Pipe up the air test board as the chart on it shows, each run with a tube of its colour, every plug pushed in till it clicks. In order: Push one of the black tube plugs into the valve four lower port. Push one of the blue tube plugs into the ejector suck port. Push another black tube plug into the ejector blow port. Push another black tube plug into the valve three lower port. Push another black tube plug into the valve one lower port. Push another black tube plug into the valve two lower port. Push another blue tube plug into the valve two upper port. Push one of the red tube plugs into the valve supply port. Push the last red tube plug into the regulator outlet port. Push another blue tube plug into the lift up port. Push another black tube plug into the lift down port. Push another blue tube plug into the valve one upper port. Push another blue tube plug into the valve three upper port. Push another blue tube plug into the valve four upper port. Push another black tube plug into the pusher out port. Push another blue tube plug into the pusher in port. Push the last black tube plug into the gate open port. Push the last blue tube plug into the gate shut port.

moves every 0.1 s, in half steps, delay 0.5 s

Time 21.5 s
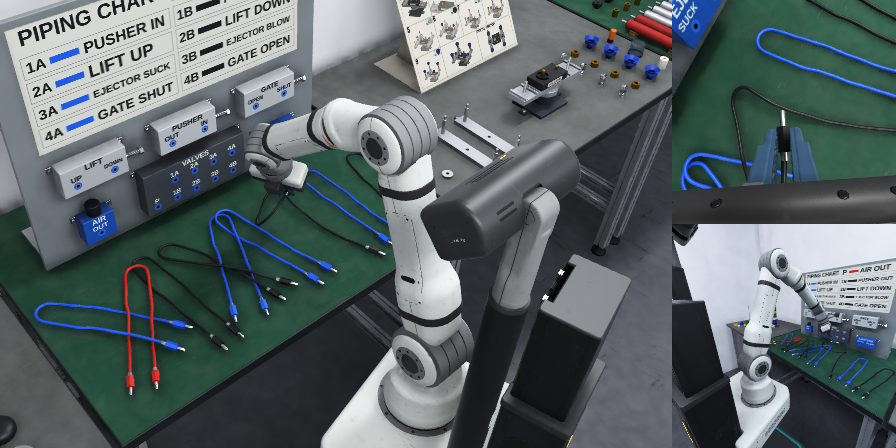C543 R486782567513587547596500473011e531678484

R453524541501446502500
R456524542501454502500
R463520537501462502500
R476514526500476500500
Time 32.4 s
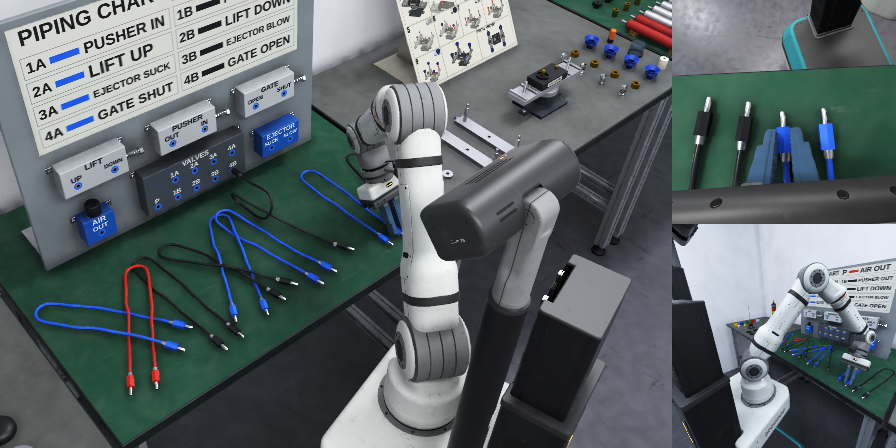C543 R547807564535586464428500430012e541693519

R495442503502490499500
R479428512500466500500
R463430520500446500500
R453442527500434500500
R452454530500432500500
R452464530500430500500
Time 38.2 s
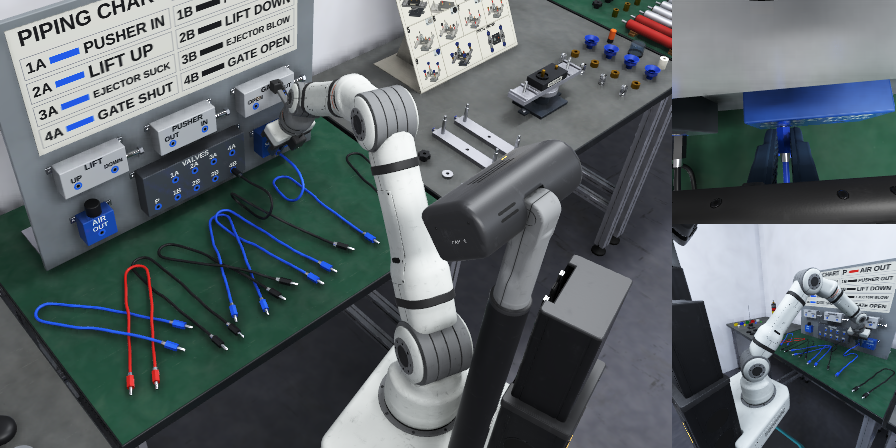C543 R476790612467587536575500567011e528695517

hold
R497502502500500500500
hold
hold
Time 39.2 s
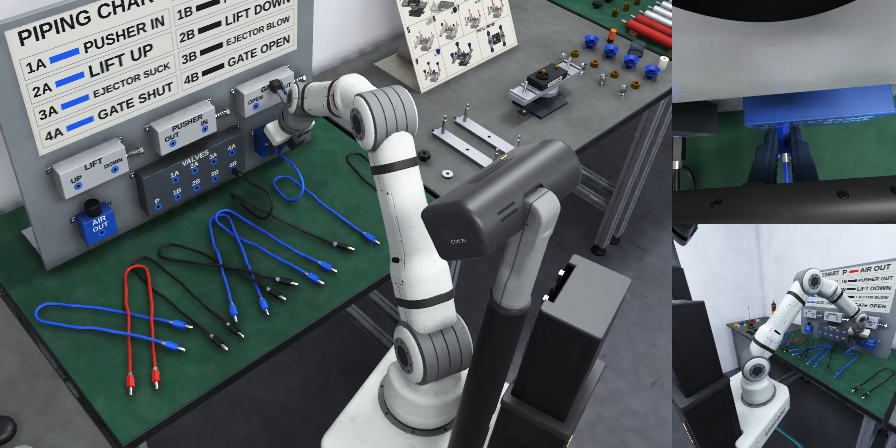C543 R476790612468587537575500567011e528695517

hold
R500500500500500500517
hold
hold
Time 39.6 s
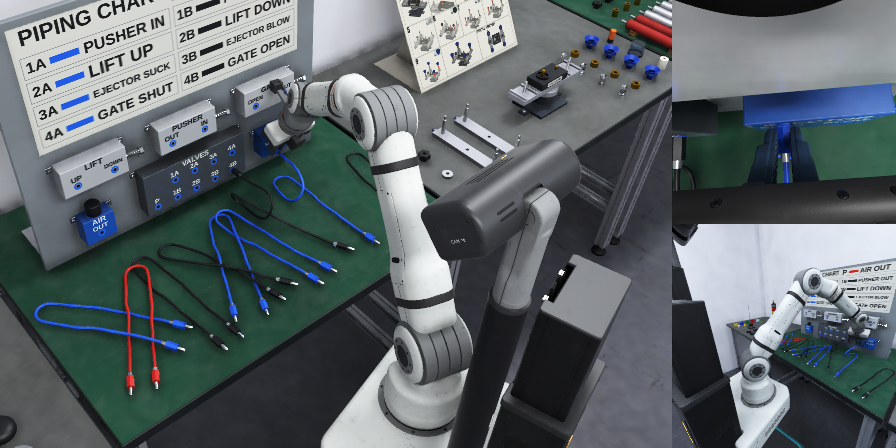C543 R476790612467587536574500567011e528695517

hold
R502498499
R508482490503500501500
R520462479503504501500
R540448466501520502500
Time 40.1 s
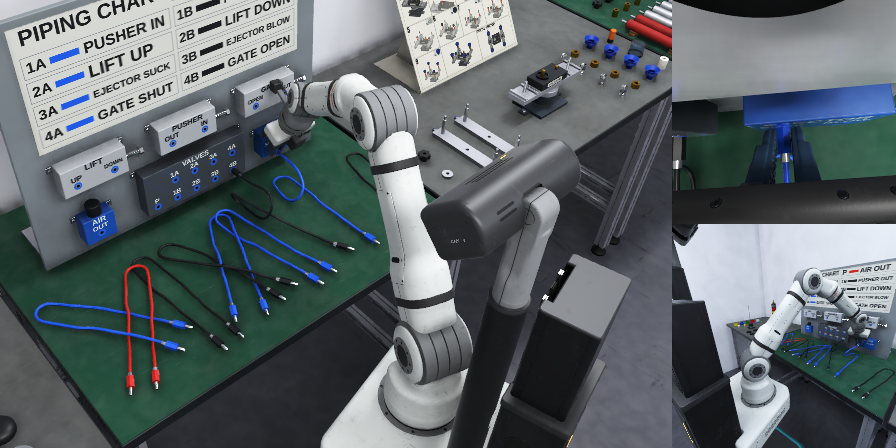C543 R476790612467587536574500567018e528695517

R559448458500540500500
R567460460500558500500
R566474465500566500500
R563488472500570500500
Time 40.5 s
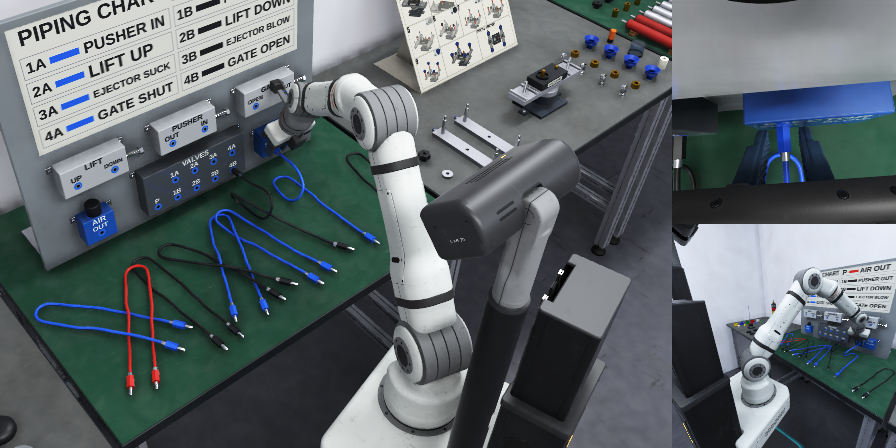C543 R476789612467587537574500567028e529694516

R563492475499570498500
R561494476499570498500
R561496476500570500500
R560496474502572499500
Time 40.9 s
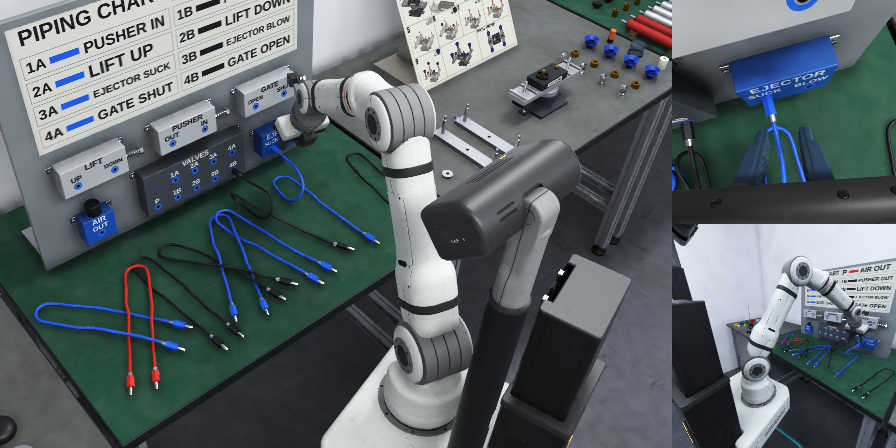C543 R487779604477586545589500546028e534685504

R560496474502572499500
R560500474499570498500
R560502474499570498500
R560504474500570500500
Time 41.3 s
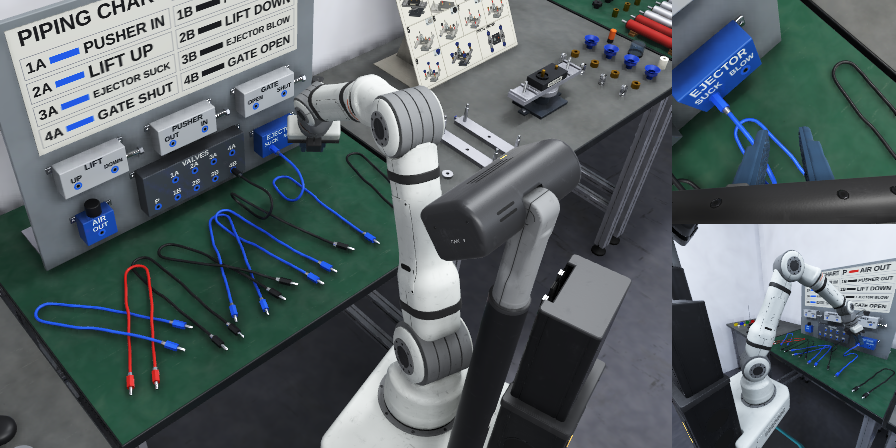C543 R500777599500587550600500499028e535682497

R558506475500570500500
R560510474500570500500
R560512474499570498500
R559514472499570498500
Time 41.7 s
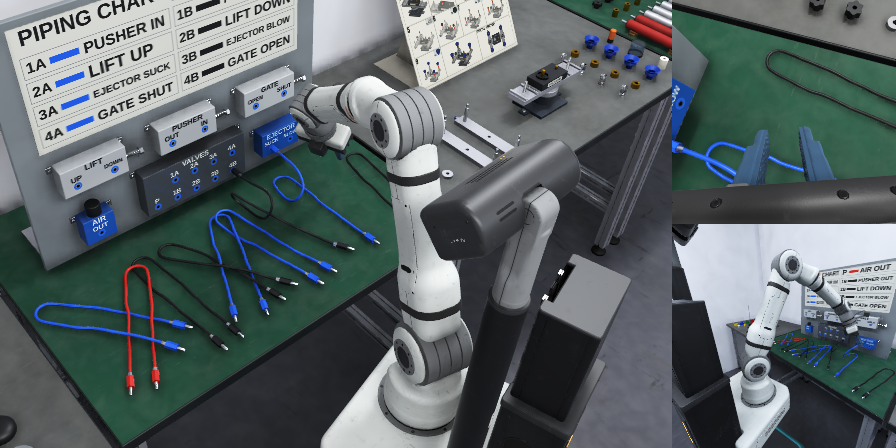C543 R512777593524586544587500451028e535681496

R557516474500570500500
R557520474500568500500
R557522474499568498500
R559524472499568498500
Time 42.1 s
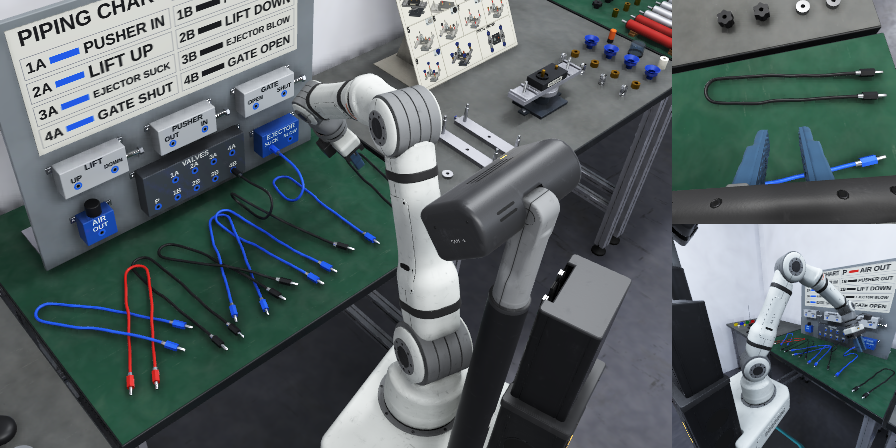C543 R524778588542587527553500415028e535683499

R557524474500570500500
R559524472500570500500
R557526474500568500500
R557532474499568498500
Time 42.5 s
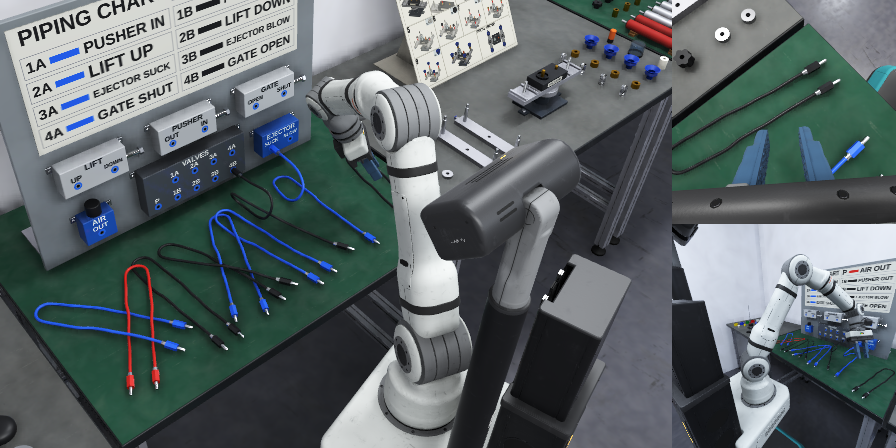C543 R536781583550587503506500400028e536686506

R554536473499566498500
R544534480500554500500
R529528485500538500500
R514516493500520500500
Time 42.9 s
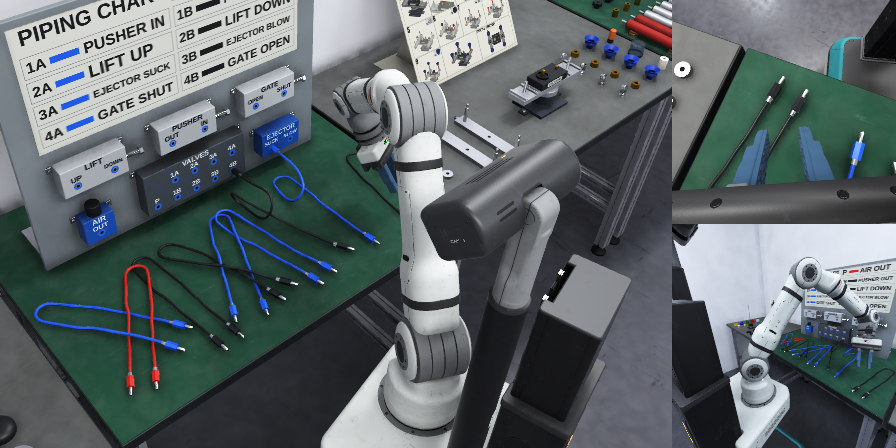C543 R548786577545586478457500409028e541689513

hold
hold
hold
R513514505503498501500
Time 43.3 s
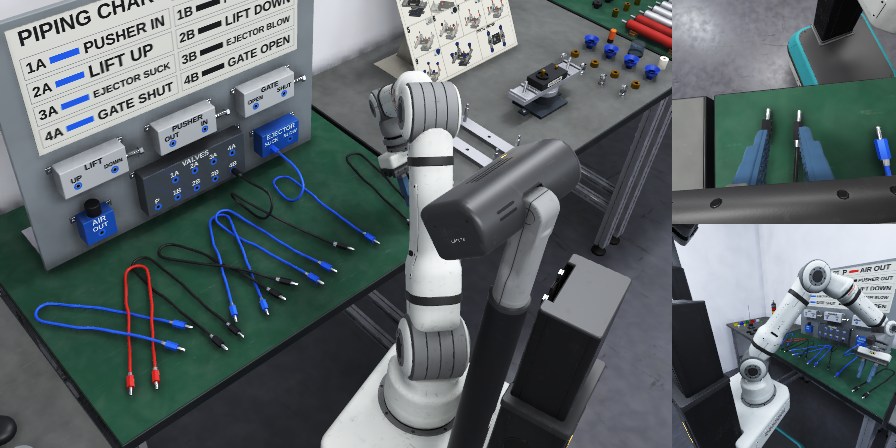C543 R559793572532586460422500437028e548692519

R526528509504498502500
R526544509504500502500
R516550506
R507542503
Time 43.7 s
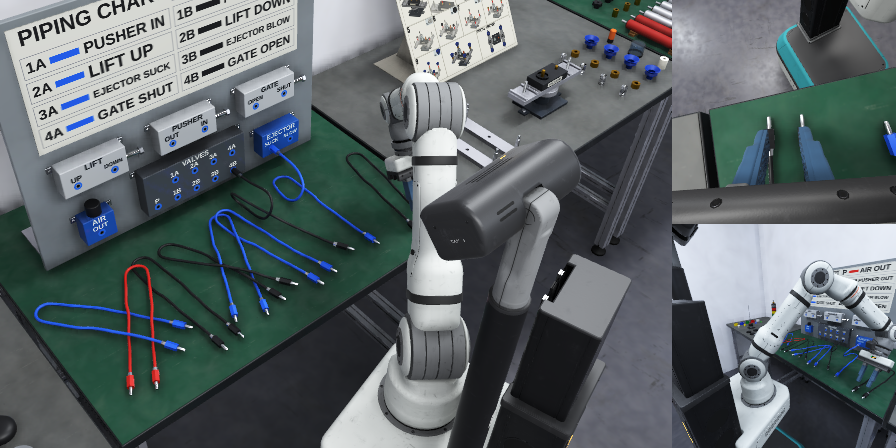C543 R561795571528586457417500445028e550693520

R503526501
R500512500
hold
hold
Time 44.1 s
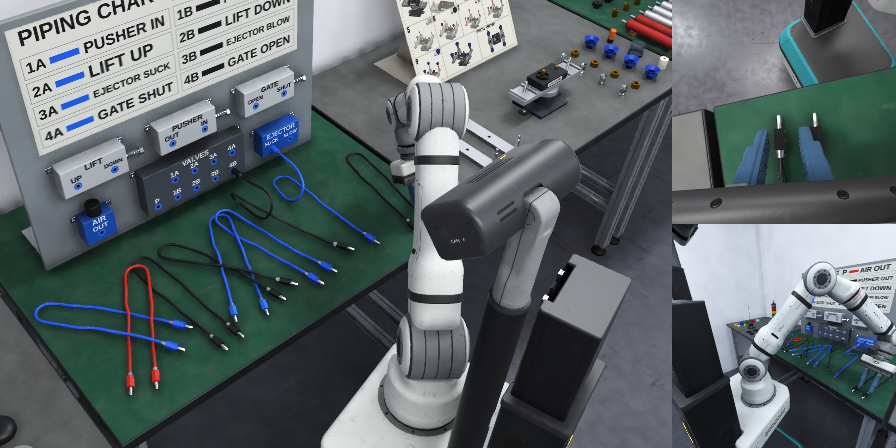C543 R564800573527587459417500444028e552695522

R500502500500500500472
hold
hold
hold
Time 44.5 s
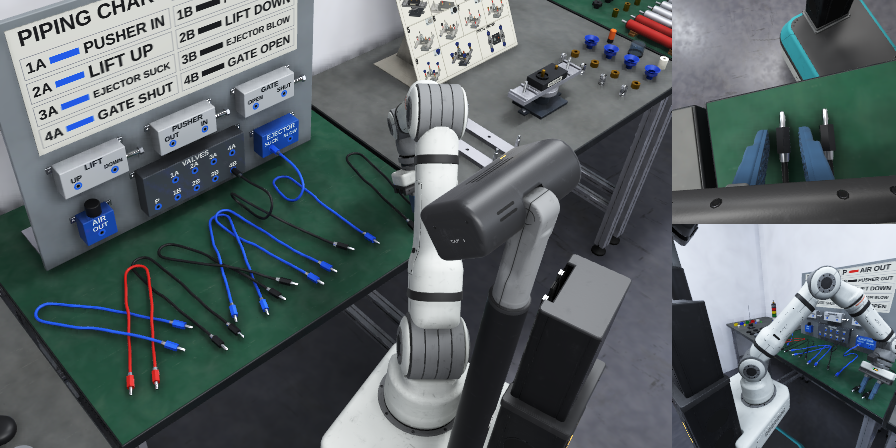C543 R565807573527587459417500444028e552697525

hold
hold
hold
R503500501
R503486501
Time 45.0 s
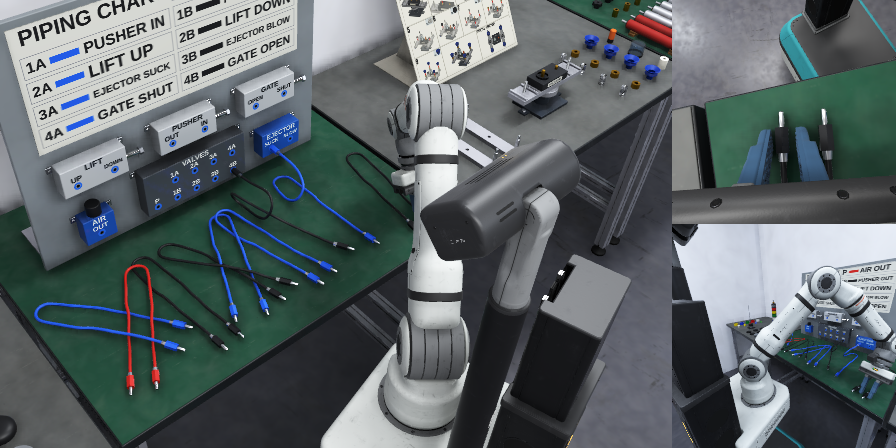C543 R565807573527587459417500444018e552697525

R500462500
R491440504500486500500
R473428513500462500500
R459432521500444500500
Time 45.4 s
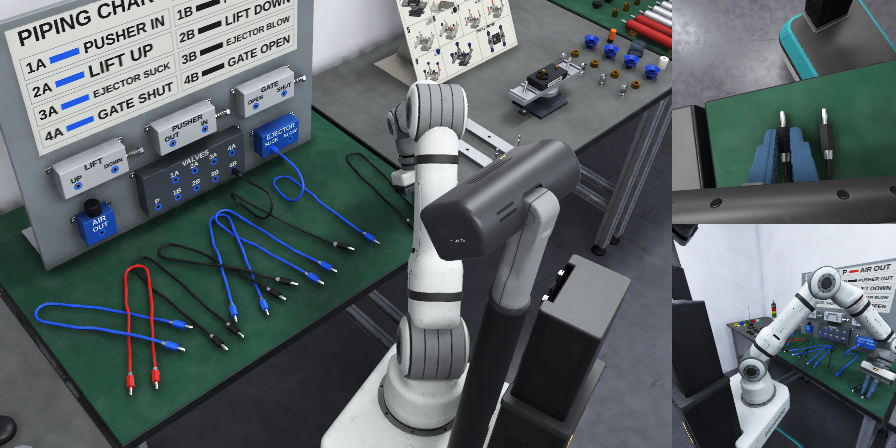C543 R565807573527587459417500444011e552697525

R452446525500436500500
R453460527500432500500
R450468526500430500500
R450468526500432500500
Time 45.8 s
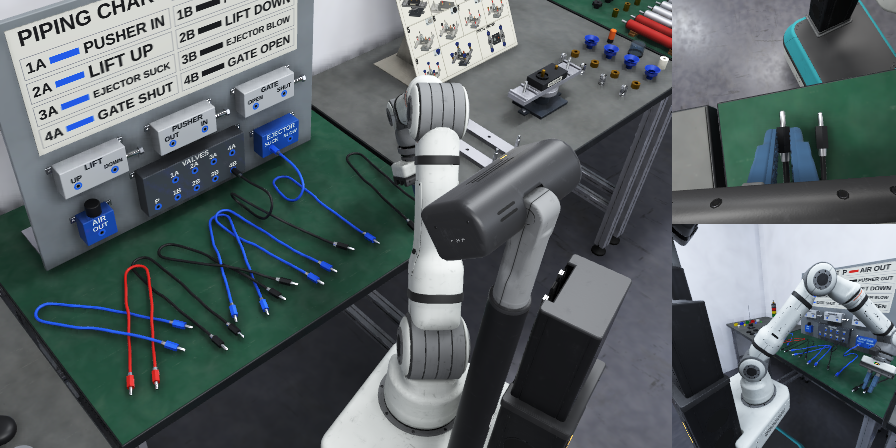C543 R564798574530587461421500439011e551695522

R450470526500432500500
R450472526500432500500
R449476525502432499500
R450480526500432500500
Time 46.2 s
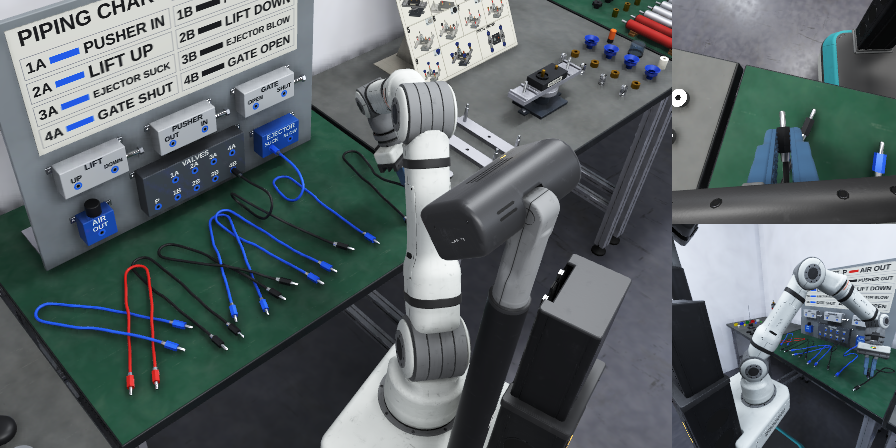C543 R554788579544587479457500410011e544690514

R450484526500432500500
R450488526500432500500
R449492525501430502500
R447496526501430502500
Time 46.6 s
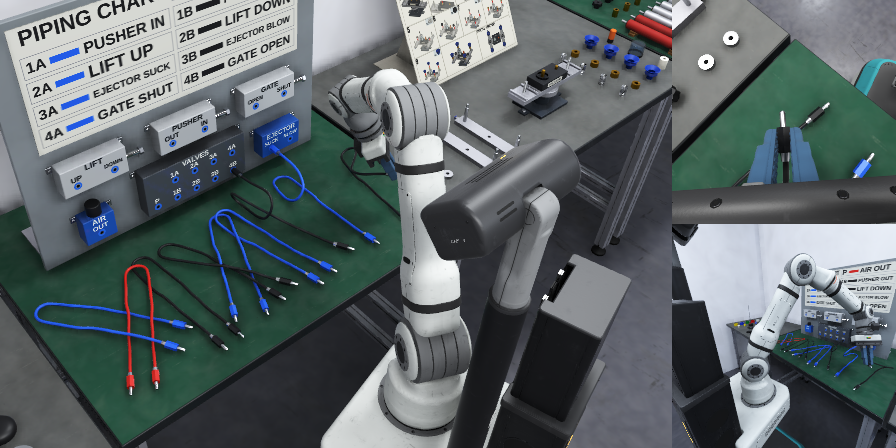C543 R544782584549587502505500400011e540686507

R449500525500432500500
R447504526500432500500
R447508526500432500500
R449510525501432502500
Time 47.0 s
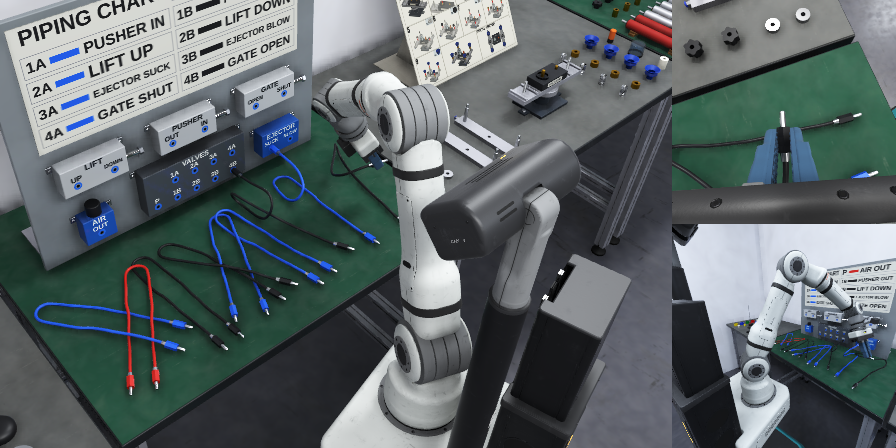C543 R534779590543587525551500414011e538683501

R449514525501430502500
R449516525500430500500
R447516526500432500500
R449516528500434500500
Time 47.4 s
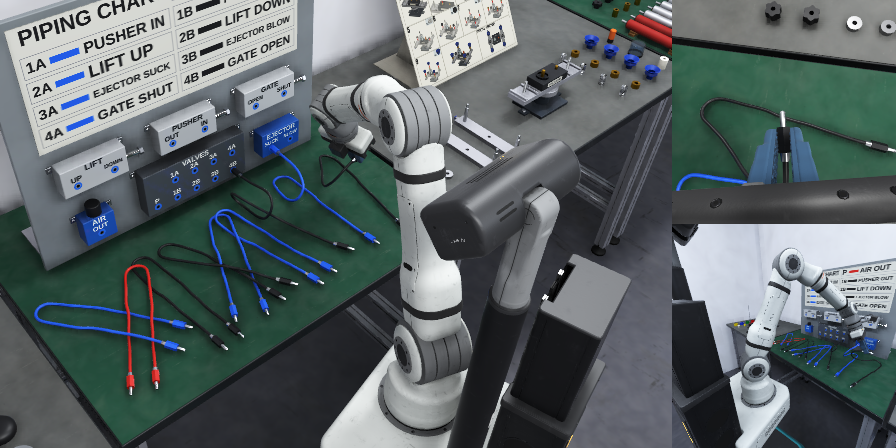C543 R523779595526587542586500449011e538681497

R451516528501436502500
R452518530501438502500
R448522538500438500500
R445526544500438500500
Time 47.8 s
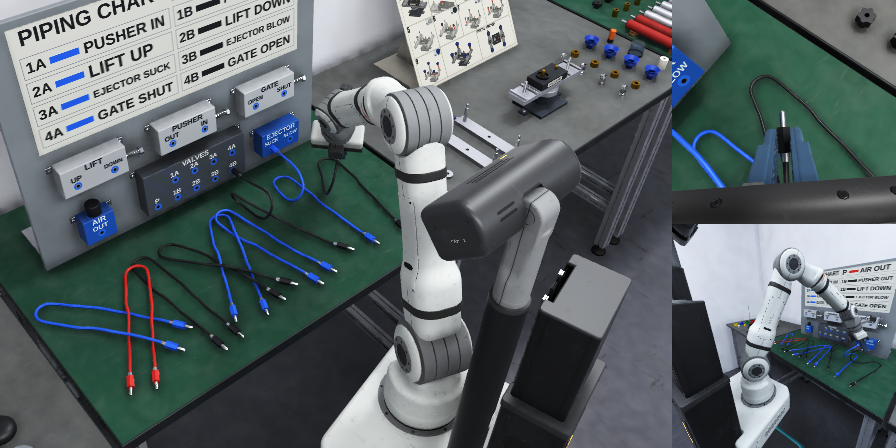C543 R512782600502587550600500495011e539681497

R451526542500448500500
R465520534501464502500
R482510520501482502500
hold
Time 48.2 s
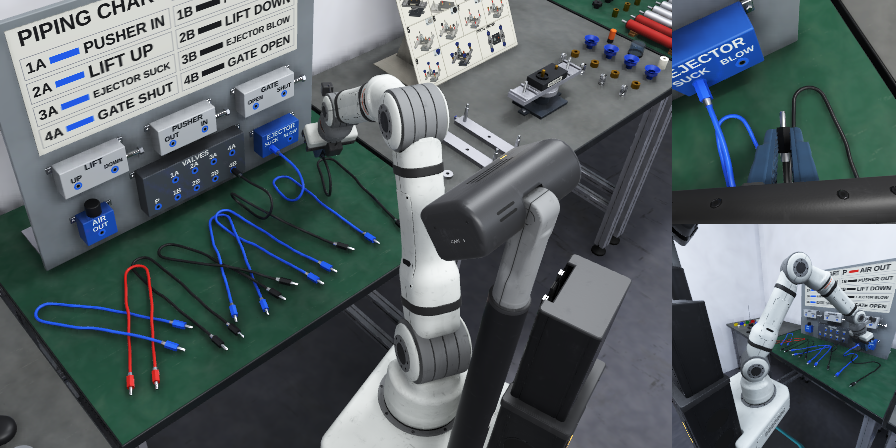C543 R502786606480587546592500539011e539684504

hold
R499500498
hold
R497500502499500498500
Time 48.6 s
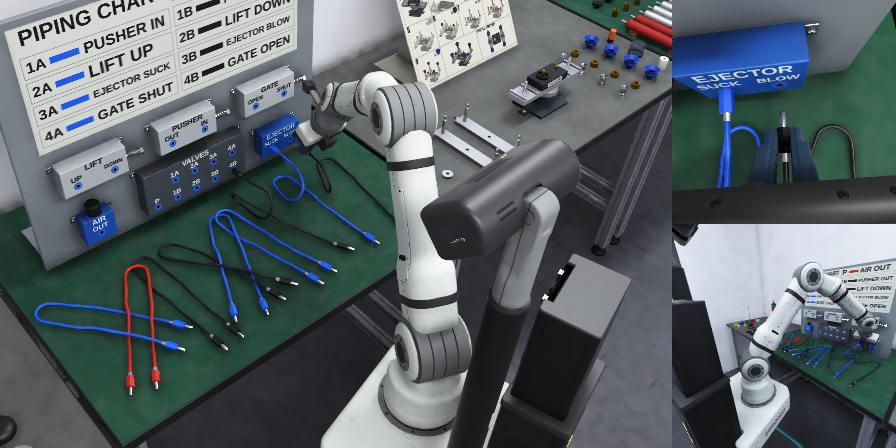C543 R493790614467587537575501566011e536691515

R496498508
R492498510501500497500
R492498510
R494498509499500498500
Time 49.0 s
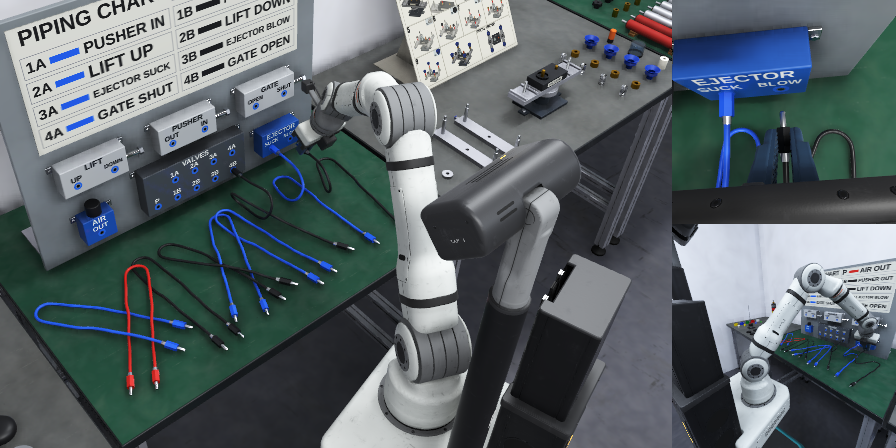C543 R492791614466586537575501567011e536692516

R494498509
R492498510
R491500508
R491500508
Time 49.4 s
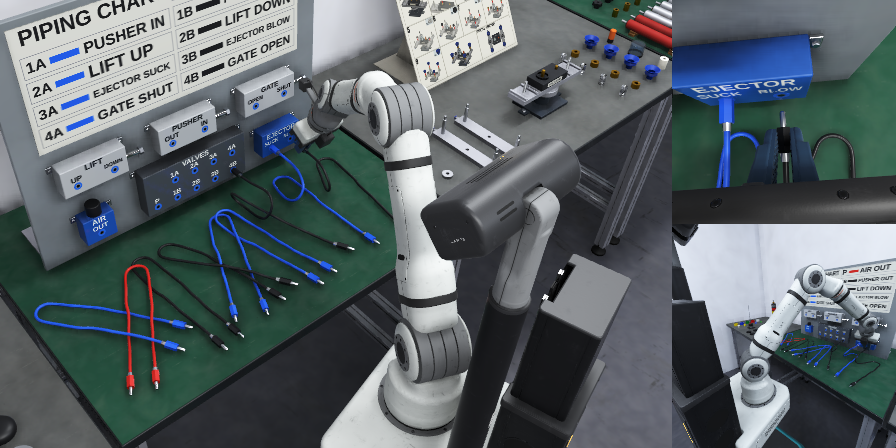C543 R491790615467587537575500567011e535693517

R491500508
R491500508
R492500510
R492498510
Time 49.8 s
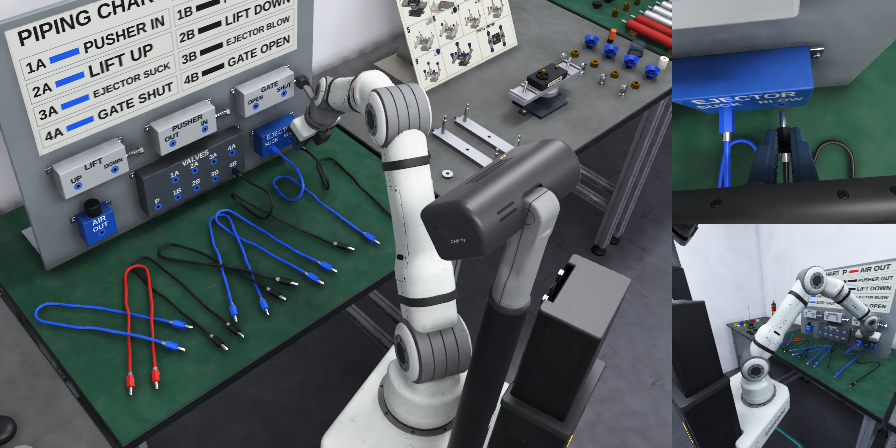C543 R490790617468587536575500567011e534694519

R490498509
R489498512
R491498511
R489498512
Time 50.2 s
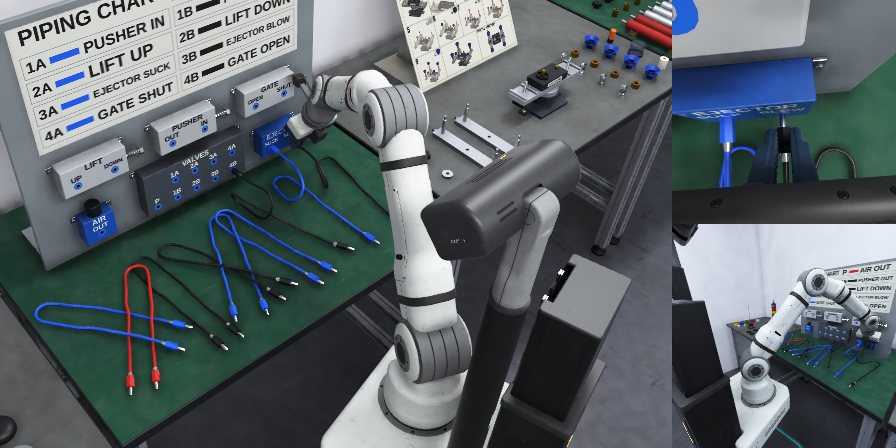C543 R488790619468588536575500566011e534696520

R486498515
R485500517
R485500517
R483500518
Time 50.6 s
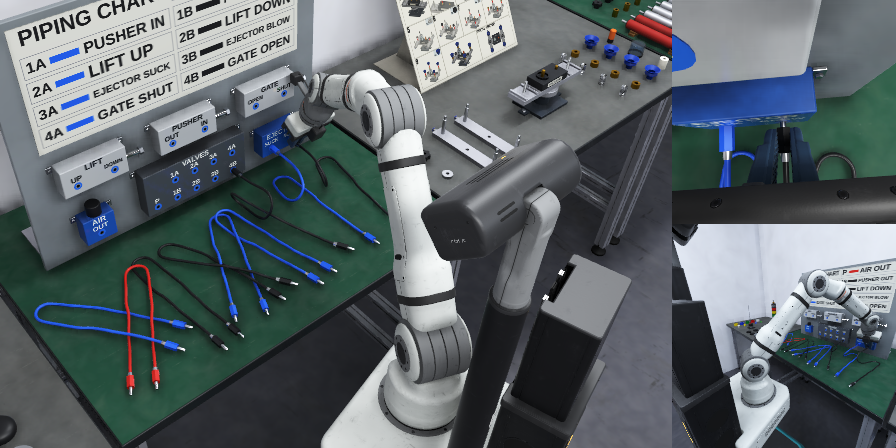C543 R487790620468588536575500567011e533697521

R480500521
R497502502501500502500
R497502502504500502500
hold
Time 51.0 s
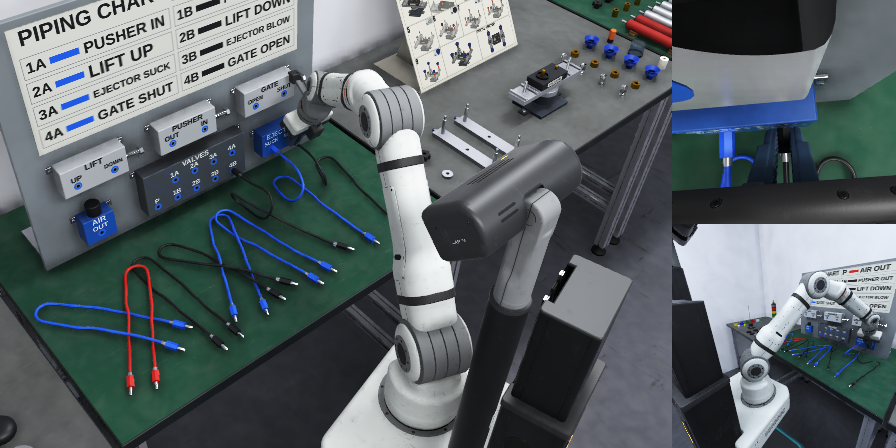C543 R486790621469588535575500567011e532698522

hold
hold
hold
R497498502504500502500
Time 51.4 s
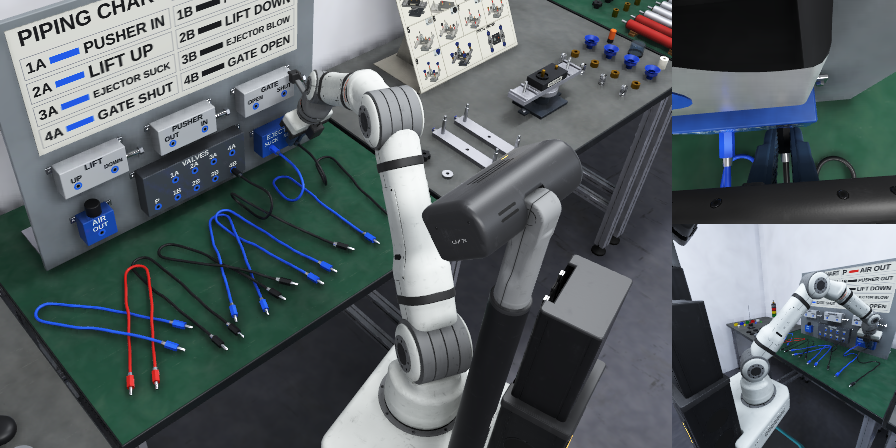C543 R486790621469588535575500567011e532698523

hold
hold
hold
R500500500500500500500
hold
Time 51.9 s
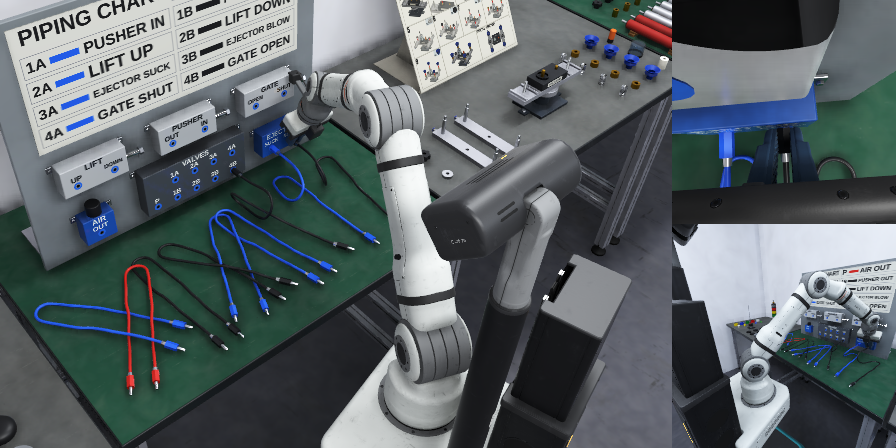C543 R486790621469588536575500566011e532698522

hold
hold
R500500500500500500517
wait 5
R504492495
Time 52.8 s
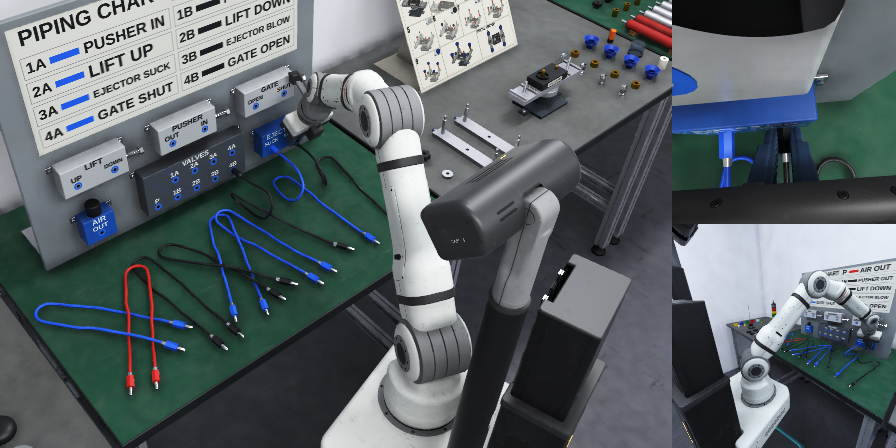C543 R486790621469588537575499566011e532698522

R513472487501500502500
R525454473501508502500
R541448458500528500500
R552454448500546500500
R553466450500560500500
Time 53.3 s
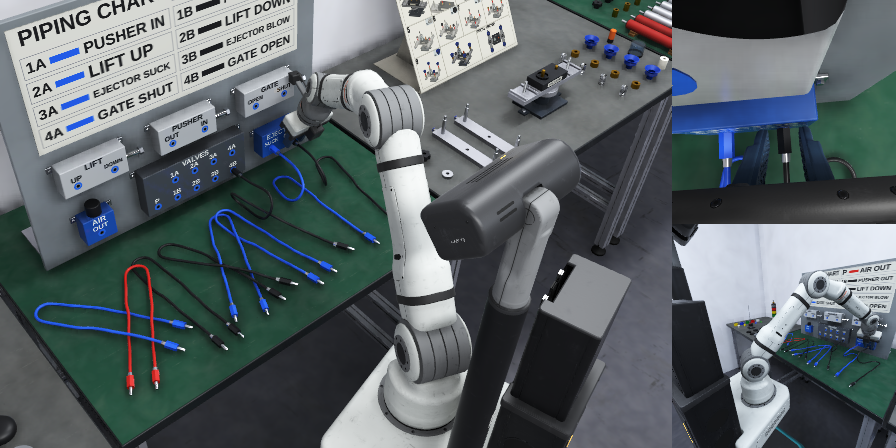C543 R486790621469588537575499566028e532698522

R549480455500566500500
R544490461500570500500
R542492462500570500500
R545494463500570500500
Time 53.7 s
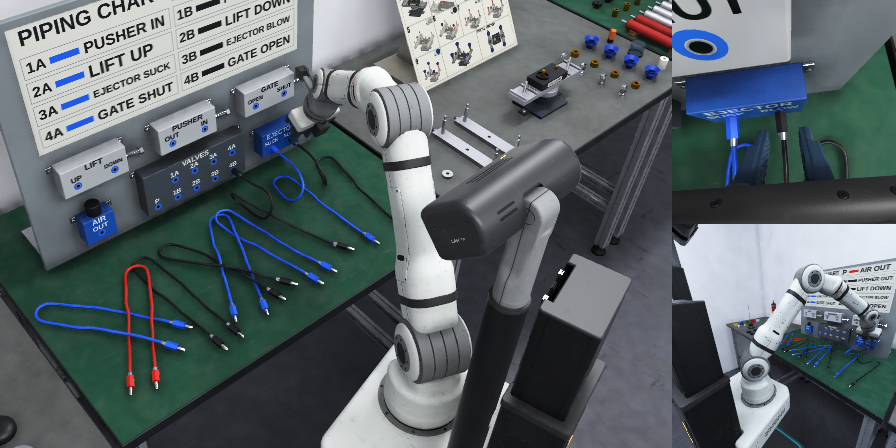C543 R491783616471587539580499560028e535691515

R542494462500570500500
R542498462500570500500
R540498463500570500500
R542500462500570500500
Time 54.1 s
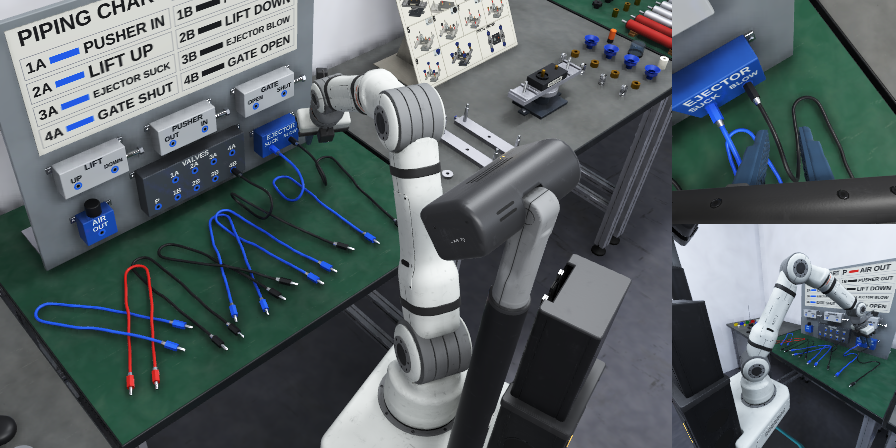C543 R501778607491587548598500519028e537684502

R540502463499570498500
R540506463499570498500
R539508464502570499500
R539510464502570499500
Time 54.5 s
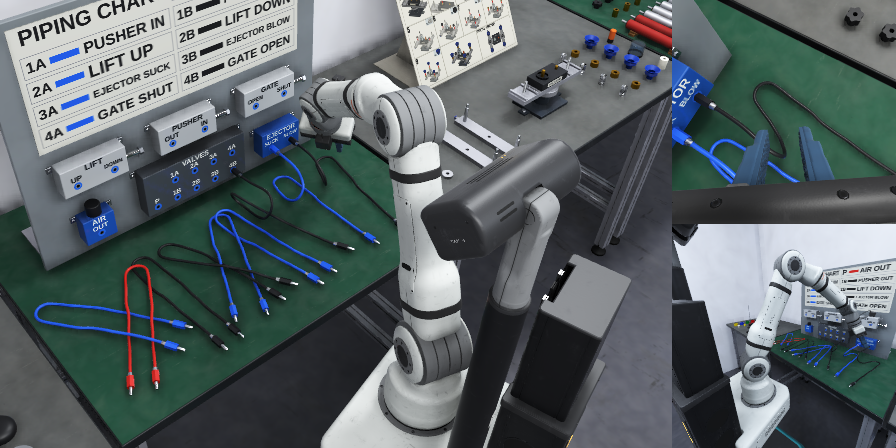C543 R510777599514587547596500471028e536682498

R537512465500570500500
R536516468500568500500
R535518466500568500500
R535522466499568498500
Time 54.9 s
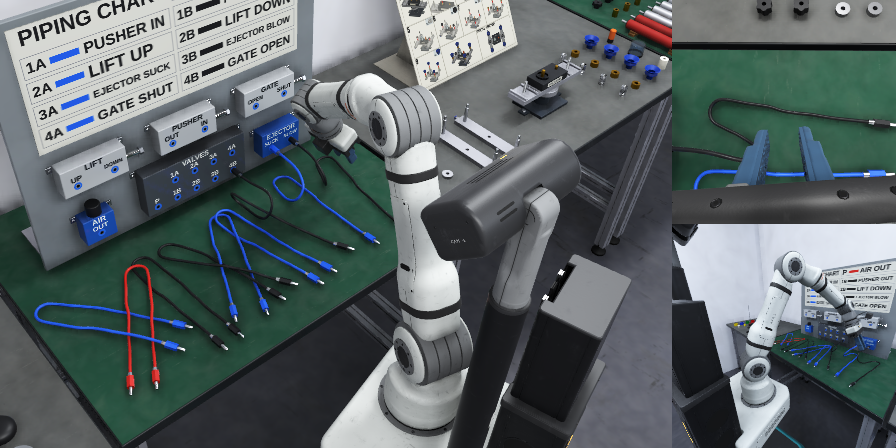C543 R519777592536587534570499429028e534683499

R535522469499570498500
R532524469500570500500
R534524468500568500500
R534526468500568500500
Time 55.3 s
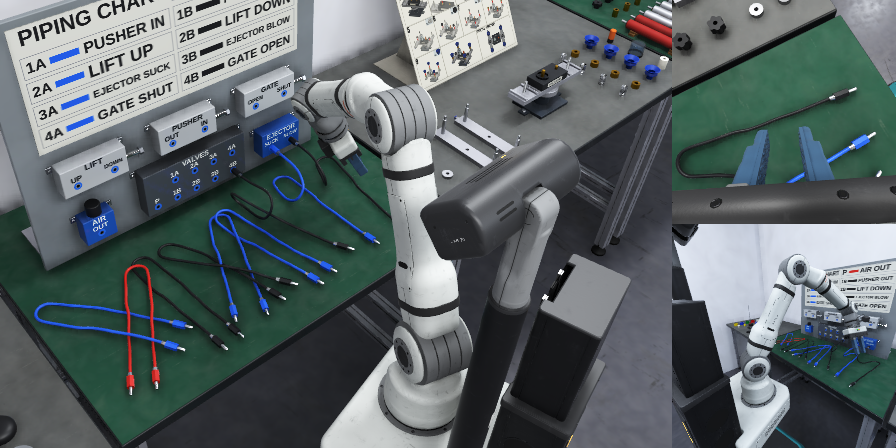C543 R527780585548587514528500404028e533685503

R532528469498568501500
R532534469498568501500
R530536473500562500500
R524532479499548498500
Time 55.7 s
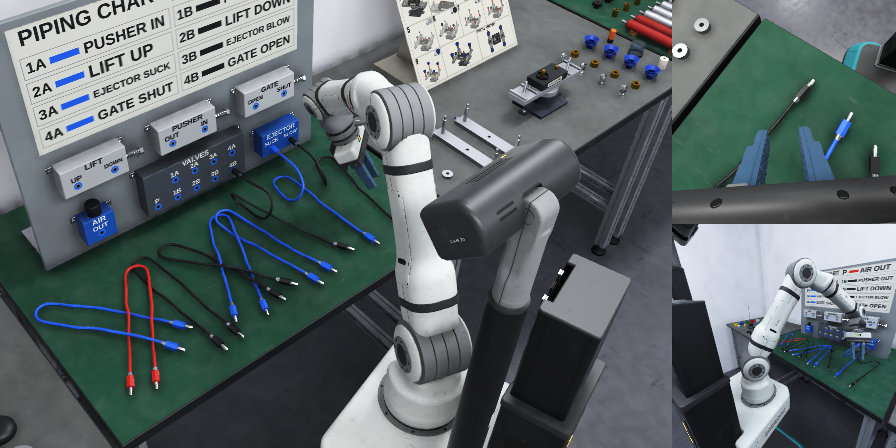C543 R534784578549587489478500402028e534688509

R513522487500530500500
R506510494
hold
R500500500500500500500
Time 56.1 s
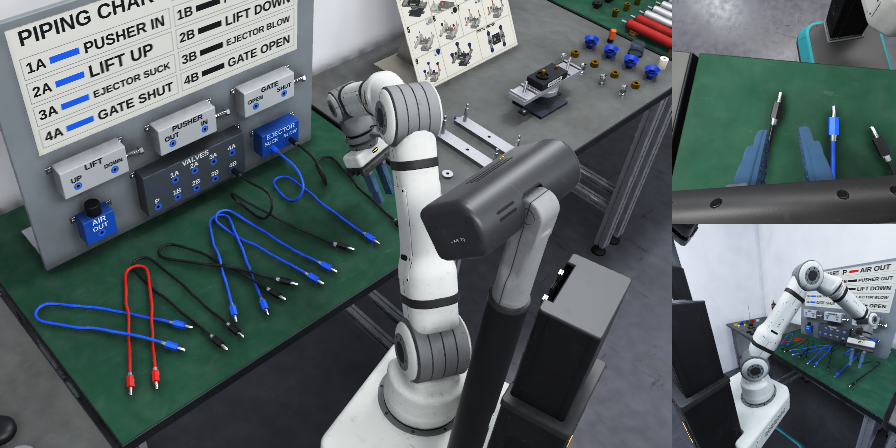C543 R540790572538587467435499424028e539691515

hold
R507504500499500498500
R521516498498498497500
R529532497495498496500
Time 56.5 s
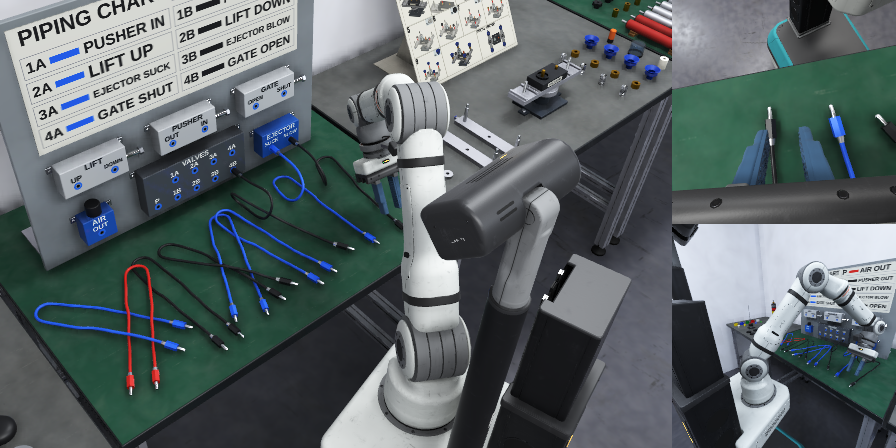C543 R544795568529586459418499442028e542692518

R527546496495498496500
R519550499
R507540500499500498500
R502522499
R500510500
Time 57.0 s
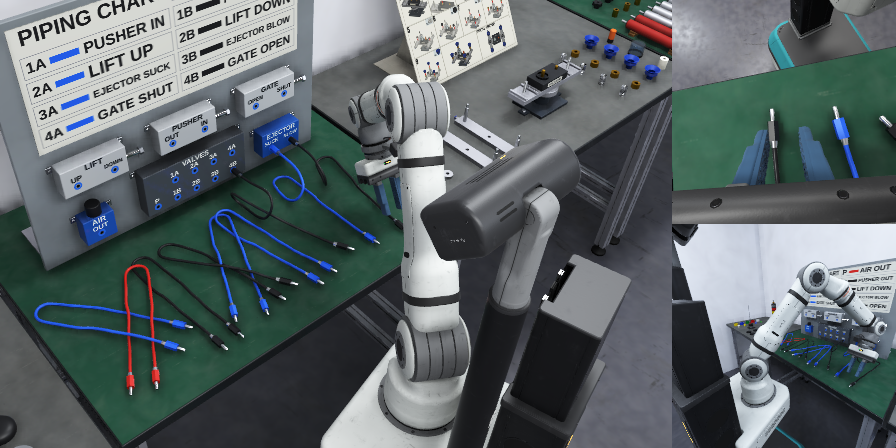C543 R545797568530586458418500442028e543693519

hold
hold
R500504500500500500472
hold
